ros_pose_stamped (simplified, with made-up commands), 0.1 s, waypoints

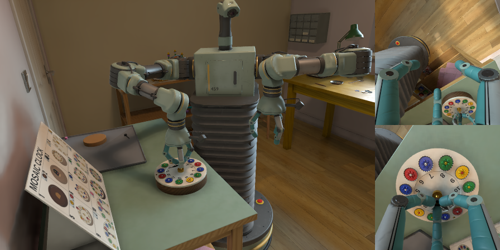R 510 -124 863, 0 0 -100, 79 -61 0, 10, tips 0 -13 132, 11 6 132, -11 6 132. L 410 189 947, 0 0 -100, 90 44 0, 80, tips 0 48 147, 42 -24 147, -41 -24 146. Base. Camera 1308 112 1368, -89 -22 -39, -21 97 -6
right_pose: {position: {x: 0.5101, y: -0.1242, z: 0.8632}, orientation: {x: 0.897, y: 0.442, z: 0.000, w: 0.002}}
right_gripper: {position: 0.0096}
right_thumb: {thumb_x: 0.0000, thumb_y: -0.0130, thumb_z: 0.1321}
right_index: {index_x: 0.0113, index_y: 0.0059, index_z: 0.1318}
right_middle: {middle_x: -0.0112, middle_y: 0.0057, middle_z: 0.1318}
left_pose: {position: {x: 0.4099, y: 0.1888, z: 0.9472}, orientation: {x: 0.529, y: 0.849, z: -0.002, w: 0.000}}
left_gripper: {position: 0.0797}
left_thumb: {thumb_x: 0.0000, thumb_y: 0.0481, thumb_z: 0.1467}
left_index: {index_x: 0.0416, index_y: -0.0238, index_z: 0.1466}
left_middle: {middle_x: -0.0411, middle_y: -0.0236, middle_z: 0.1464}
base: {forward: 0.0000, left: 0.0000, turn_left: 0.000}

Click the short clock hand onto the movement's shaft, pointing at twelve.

right_pose: {position: {x: 0.5097, y: -0.1242, z: 0.8491}, orientation: {x: 0.899, y: 0.438, z: 0.000, w: 0.002}}
right_gripper: {position: 0.0000}
right_thumb: {thumb_x: 0.0000, thumb_y: -0.0079, thumb_z: 0.1289}
right_index: {index_x: 0.0045, index_y: 0.0019, index_z: 0.1277}
right_middle: {middle_x: -0.0058, middle_y: 0.0021, middle_z: 0.1278}
left_pose: {position: {x: 0.4100, y: 0.1891, z: 0.9471}, orientation: {x: 0.529, y: 0.849, z: -0.005, w: 0.004}}
left_gripper: {position: 0.0798}
left_thumb: {thumb_x: 0.0000, thumb_y: 0.0484, thumb_z: 0.1463}
left_index: {index_x: 0.0413, index_y: -0.0236, index_z: 0.1469}
left_middle: {middle_x: -0.0407, middle_y: -0.0230, middle_z: 0.1464}
base: {forward: 0.0000, left: 0.0001, turn_left: 0.001}
